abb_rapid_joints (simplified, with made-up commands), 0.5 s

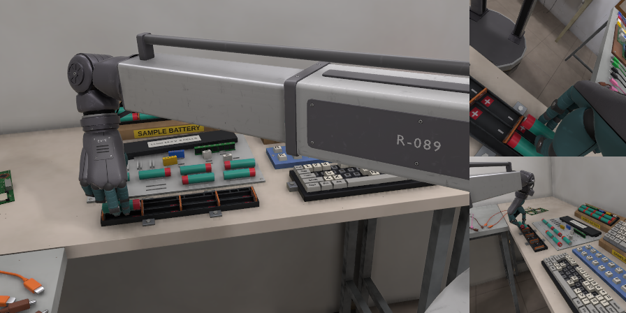R joints -27 88 274 16 -104 -133, 662 345 28, 23 -8 -97, -92 30 -25, 13, tips 14 33 122, 23 61 123, 7 62 122, -8 29 64, -17 31 56. Torso joints 592. Base. Camera -117 513 494, 80 -41 -44, -47 -88 -4
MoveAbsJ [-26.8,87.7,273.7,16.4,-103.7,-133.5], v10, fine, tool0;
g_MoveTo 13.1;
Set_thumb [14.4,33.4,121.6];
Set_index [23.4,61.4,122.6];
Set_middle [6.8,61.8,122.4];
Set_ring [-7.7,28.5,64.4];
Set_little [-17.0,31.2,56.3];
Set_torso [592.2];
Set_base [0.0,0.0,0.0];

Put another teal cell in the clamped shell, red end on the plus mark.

MoveAbsJ [-26.9,86.8,277.0,16.3,-103.1,-132.5], v30, fine, tool0;
g_MoveTo 0.0;
Set_thumb [16.7,50.1,115.0];
Set_index [22.6,54.1,120.9];
Set_middle [6.1,53.8,119.2];
Set_ring [-7.8,28.5,63.4];
Set_little [-16.3,31.0,57.6];
Set_base [-0.1,0.0,0.0];
